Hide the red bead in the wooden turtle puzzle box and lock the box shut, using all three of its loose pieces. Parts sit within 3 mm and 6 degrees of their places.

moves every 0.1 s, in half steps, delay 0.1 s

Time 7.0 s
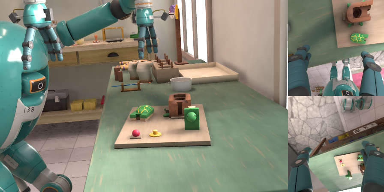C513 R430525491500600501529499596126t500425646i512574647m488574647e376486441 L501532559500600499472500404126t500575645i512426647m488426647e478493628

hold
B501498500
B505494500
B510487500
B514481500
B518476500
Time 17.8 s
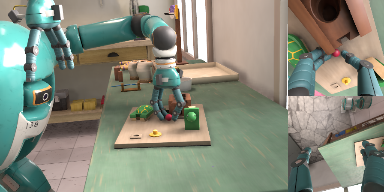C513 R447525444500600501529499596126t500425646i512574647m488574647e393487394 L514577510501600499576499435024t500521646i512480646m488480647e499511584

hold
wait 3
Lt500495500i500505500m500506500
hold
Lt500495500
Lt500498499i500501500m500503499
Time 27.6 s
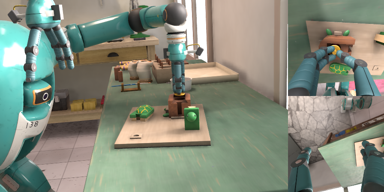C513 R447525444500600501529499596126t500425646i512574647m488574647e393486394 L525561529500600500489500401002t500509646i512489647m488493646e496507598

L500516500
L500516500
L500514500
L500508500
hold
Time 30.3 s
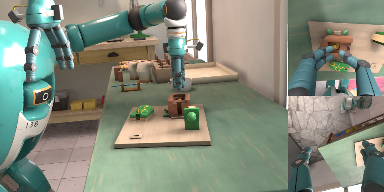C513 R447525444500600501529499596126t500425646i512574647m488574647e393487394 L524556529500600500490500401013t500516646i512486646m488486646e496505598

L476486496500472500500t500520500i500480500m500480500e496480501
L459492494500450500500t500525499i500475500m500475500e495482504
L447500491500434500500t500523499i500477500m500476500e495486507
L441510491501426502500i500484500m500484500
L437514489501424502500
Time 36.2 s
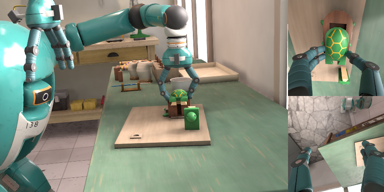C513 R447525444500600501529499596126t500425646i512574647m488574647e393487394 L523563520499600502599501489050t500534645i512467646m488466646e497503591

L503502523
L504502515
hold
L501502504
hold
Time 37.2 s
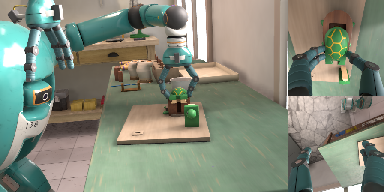C513 R447525444500600501529499596126t500425646i512574647m488574647e393487394 L524563525499600502599501489050t500534645i512467646m488466646e496503593

hold
hold
hold
hold
hold
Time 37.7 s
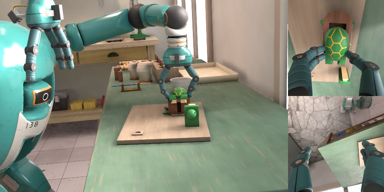C513 R447525444500600501529499596126t500425646i512574647m488574647e393487394 L524563525499600502599501489050t500534645i512467646m488466646e496503593

Lt500487497i500510498m500510498
Lt500499500i500501500m500501500
Lt500501500i500499500m500499500
Lt500502500i500498500m500498500
Lt500503500i500497500m500496500
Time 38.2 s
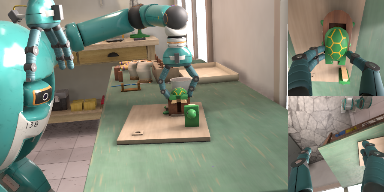C513 R447525444500600501529499596126t500425646i512574647m488574647e393487394 L524563525499600502599501489053t500536645i512465646m488465647e496503593

Lt500505500i500495500m500495500
Lt500506500
Lt500504500
Lt500501500
hold
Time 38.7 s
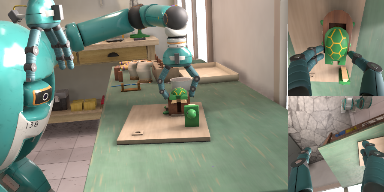C513 R447525444500600501529499596126t500425646i512574647m488574647e393487394 L524563525499600502599501489064t500541645i512460646m488460646e497503593

L500494497
L501484494
L505478478
L510476448499502498500
L514478422499504498500
L517484407497504500500
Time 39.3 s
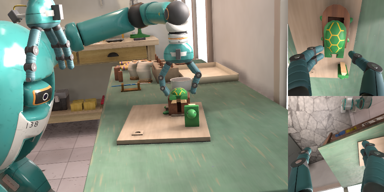C513 R447525444500600501529499596126t500425646i512574647m488574647e393487394 L525558517500600502599501488064t500541645i512460646m488460646e497502583

L519494405497504500500
L518502414499504498500
L513508430499504498500
L507514458
L505516483
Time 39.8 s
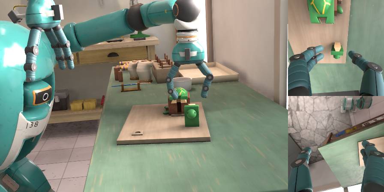C513 R447525444500600501529499596126t500425646i512574647m488574647e393487394 L529558495499600501599501484064t500541645i512460646m488460646e496504561

hold
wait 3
L500500500
hold
hold
L499510498t500495500i500505500m500505500
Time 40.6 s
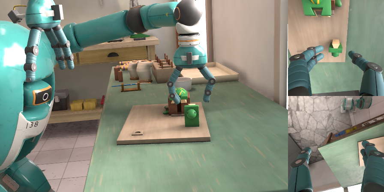C513 R447525444500600501529499596126t500425646i512574647m488574647e393487394 L530560494500600500599500484064t500541645i512460646m488460646e496505561

L497522500
L498526501t500495500i500505500m500505500
L500524500497500500500t500495500i500505500m500505500
L500516500t500495500i500505500m500505500
Lt500495500i500505500m500505500
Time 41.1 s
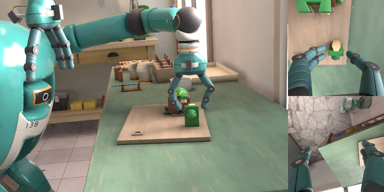C513 R447525444500600501529499596126t500425646i512574647m488574647e393487394 L529565494500600499599500484050t500534645i512467646m488467647e497508562

Lt500495500i500505500m500505500
Lt500495500i500505500m500505500
Lt500495500i500505500m500505500
Lt500495500i500505500m500505500
Lt500501500i500505500m500505500
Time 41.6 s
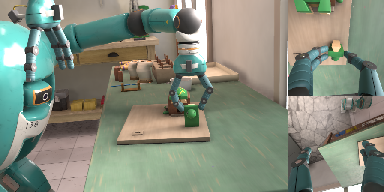C513 R447525444500600501529499596126t500425646i512574647m488574647e393487394 L529565494500600499599500484037t500528645i512473647m488473647e497508562

Lt500498500i500501500m500502500
Lt500489497i500507498m500507498
L500492500t500480493i500512496m500512496
L498482501t500477492i500516495m500515495
L494462512t500479492m500515495
L490446529500498500500t500479493i500517495m500516495e500464528
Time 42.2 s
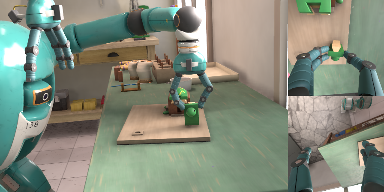C513 R447525444500600501529499596126t500425646i512574647m488574647e393487394 L529563494500600499599500484033t500525645i512475646m488475646e497506563

L482442548e500460554
L475444564500496500500e499462572
L474452567
L478464562500496500500
L484482544
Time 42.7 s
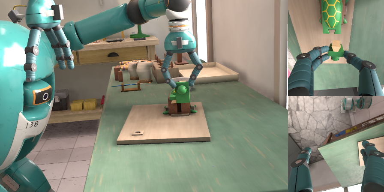C513 R447525444500600501529499596126t500425646i512574647m488574647e393487394 L524548509501600499599499487033t500525645i512475646m488476646e496497581

L490494523
L496500508
hold
hold
hold
hold
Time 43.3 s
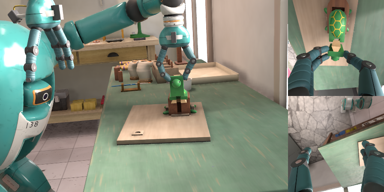C513 R447525444500600501529499596126t500425646i512574647m488574647e393487394 L522547513501600499599499488033t500525645i512475646m488476646e496496584

L503504503501498502500
L504508505501496504500
L505512503
L503514500501500502500
L500516500
L500520500
